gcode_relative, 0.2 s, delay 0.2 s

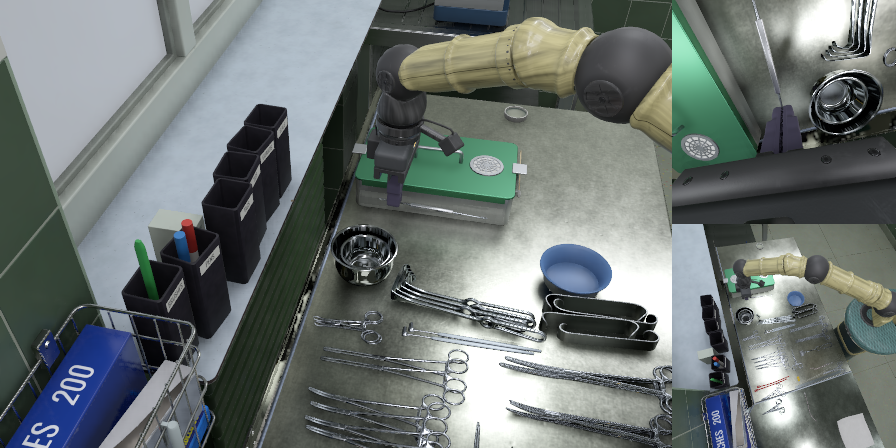R 649 -313 994, 1 0 -100, 7 100 0, 1. Camera 540 531 1687, 18 -73 -66, -97 -23 -1

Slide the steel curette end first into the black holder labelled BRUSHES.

G91 G1 X0.0 Y0.0 Z0.0 A0.0 B0.0 C0.0 S0.0
